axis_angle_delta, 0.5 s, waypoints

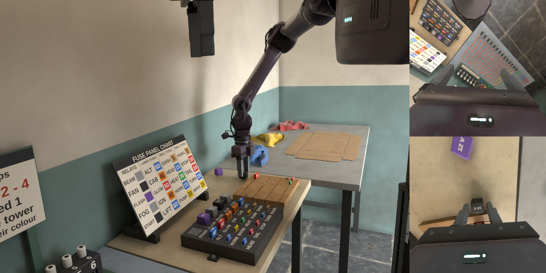R 250 -562 39, 0 0 -100, -70 -72 0, 42. L 499 115 515, 0 0 -100, 0 100 0, 110. Base. Camera 578 645 498, -14 -96 -24, -99 16 -5

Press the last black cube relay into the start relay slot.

right position: 0.0 0.0 0.0; rotation: -0.84 -0.32 0.43 0.5; gripper: 0.0
left position: 0.0 0.0 0.0; rotation: -0.73 -0.69 0.06 0.1
base: 0.0 0.0 0.0
